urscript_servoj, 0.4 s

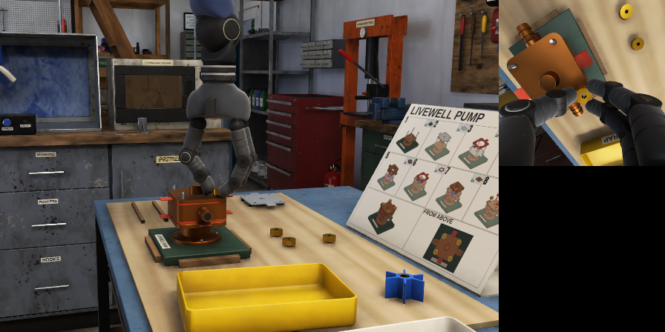R joints 126 18 -124 126 -53 16 -124, 580 -21 135, 0 0 -100, 73 -68 0, 12, tips 0 -18 176, 15 16 177, -15 16 178. Torso joints 656. Base. Camera 152 -927 331, 47 87 -16, 88 -47 1
servoj([2.2032, 0.3170, -2.1675, 2.2018, -0.9336, 0.2749, -2.1715])
rq_move(235)
set_thumb([0.000, -0.018, 0.176])
set_index([0.015, 0.016, 0.177])
set_middle([-0.015, 0.016, 0.178])
set_torso([0.656])
set_base([0.000, 0.000, 0.0000])

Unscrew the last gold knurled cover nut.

servoj([2.2364, 0.2991, -2.2093, 2.2066, -0.8841, 0.2803, -2.8649])
rq_move(255)
set_thumb([0.000, -0.012, 0.174])
set_index([0.015, 0.014, 0.176])
set_middle([-0.015, 0.012, 0.176])
set_base([0.000, 0.000, 0.0003])
